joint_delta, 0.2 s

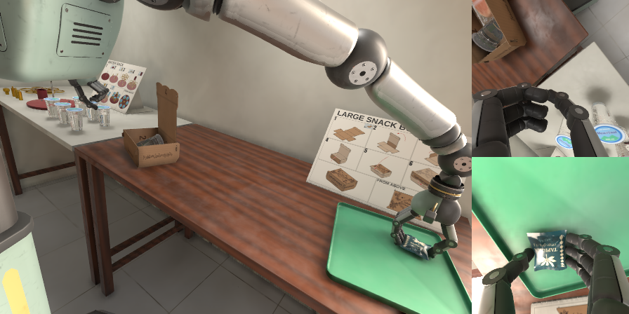R joints 57 69 -123 20 -41 50 10, 274 -841 21, 0 0 -100, 51 86 0, 51, tips 0 -36 145, 23 34 147, 0 33 146, -23 33 146. L joints 100 60 -117 105 -53 5 62, 540 283 145, 16 -26 -95, -28 91 -30, 0, tips 0 0 145, 23 -11 108, 0 -11 108, -23 -11 108. Torso joints 800. Base. Camera -305 -440 400, 91 14 -38, 20 -97 13

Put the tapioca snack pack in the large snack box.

R498498500499502498501493t500508499i500497500m500497500r500496499 L500500500500500500501500t500500500i500500500m500500500r500500500 B500500500
